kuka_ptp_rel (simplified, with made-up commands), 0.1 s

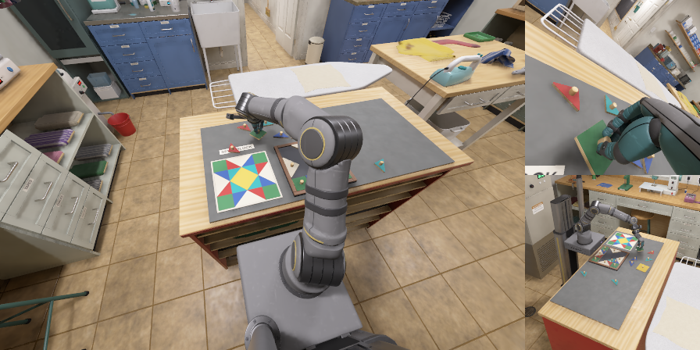R joints 20 30 37 90 -60 50 77, 592 13 69, 2 -1 -100, 84 -55 3, 8, tips 13 29 105, 17 50 105, 3 49 105. Torso joints 492. Base. Head -14 54. Camera 10 141 574, 56 -14 -81, -25 -97 0

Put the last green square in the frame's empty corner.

PTP_REL {A1 4.13, A2 -2.37, A3 1.63, A4 3.21, A5 2.53, A6 -4.24, A7 -5.60}
GRIP(0.0)
